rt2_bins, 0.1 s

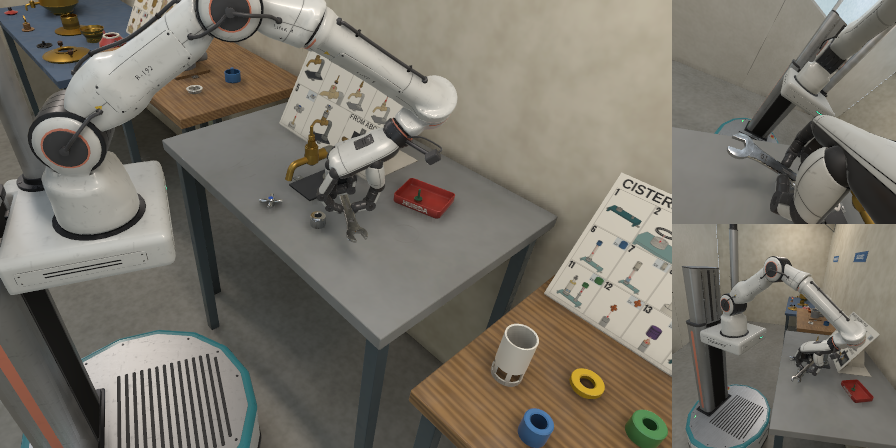R 549 -83 926, -10 4 -99, -97 20 11, 4, tips 24 48 154, 25 82 158, 9 64 89, -14 61 80, -31 59 72. Base. Camera 223 -875 1570, 28 73 -62, 94 -33 4

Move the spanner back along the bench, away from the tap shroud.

0 136 115 120 127 131 104 255 128 128 128 128 128 128 128 128 128 128 128 128 128 128 128 128 128 128
